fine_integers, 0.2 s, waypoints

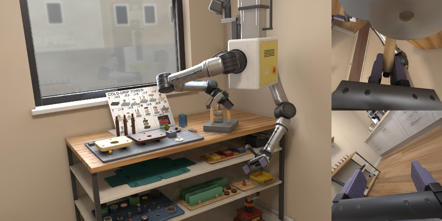R -97 238 682, -7 100 5, 85 8 -52, 94. L 153 6 944, -69 -14 -71, 20 -98 0, 19. Base. Camera -733 1728 1344, 62 -76 -21, -78 -62 -6
-9742,23791,68151,-13437,-8142,-7570,9400,15319,645,94431,28189,2856,-11675,1863,0,0,0

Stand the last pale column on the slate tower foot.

-9752,23781,68159,-13438,-8142,-7570,9400,15315,644,93334,28213,2868,-11625,0,-15,8,0
